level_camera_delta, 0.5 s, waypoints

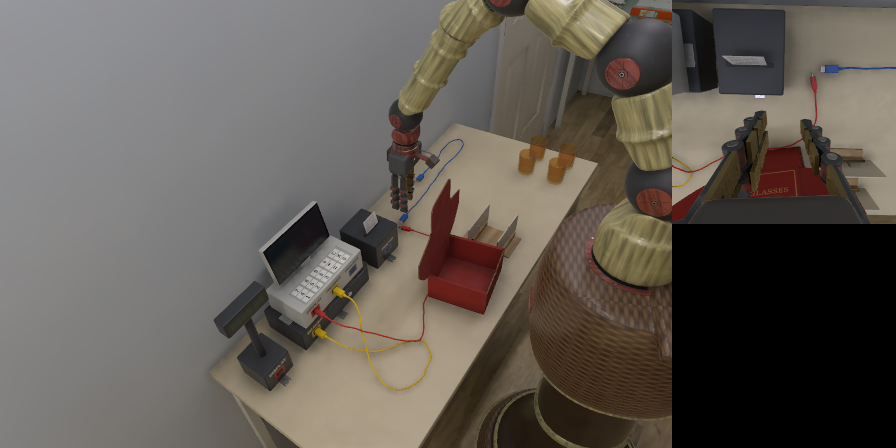R 73 927 1032, -4 100 2, 56 1 83, 40. Base. Camera 1954, -9 69 72, 99 13 0

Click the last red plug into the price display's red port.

R520630577501497500500
